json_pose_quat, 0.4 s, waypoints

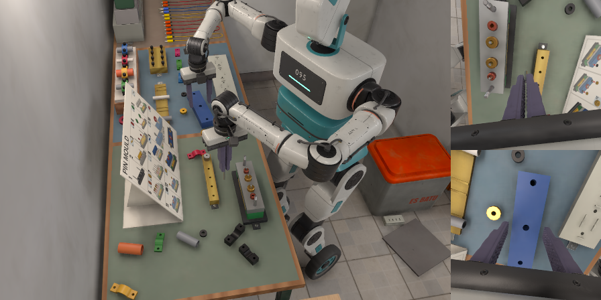R 296 -382 53, 0 0 -100, -97 24 0, 66. L 452 19 134, 1 -1 -100, 98 -18 1, 5. Base. Camera 933 717 1110, -39 -56 -73, -82 57 0
{"right": {"position": [0.296, -0.382, 0.053], "rotation": [0.001, 0.618, -0.786, -0.002], "gripper": 0.066}, "left": {"position": [0.452, 0.019, 0.134], "rotation": [0.005, 0.767, 0.641, 0.002], "gripper": 0.005}, "base": [0.000, 0.000, 0.000]}

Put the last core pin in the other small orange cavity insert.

{"right": {"position": [0.296, -0.382, 0.054]}, "left": {"position": [0.421, 0.133, 0.159], "rotation": [0.000, 0.768, 0.641, 0.000], "gripper": 0.000}}
